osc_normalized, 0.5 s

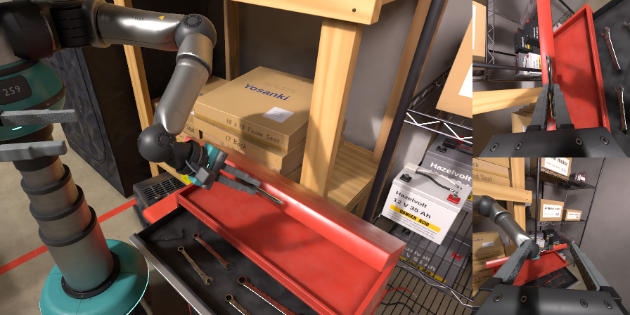R 384 -9 1144, 53 84 -7, 85 -53 2, 80. L 485 282 915, 43 66 -61, 0 -68 -73, 10. Camera 828 -111 1376, -57 57 -59, 72 70 -1

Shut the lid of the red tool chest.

[0.000, 0.000, 0.000, 0.000, 0.000, 0.000, -1.00, -0.002, -0.292, -0.528, 0.238, 0.006, -0.005, 1.00]
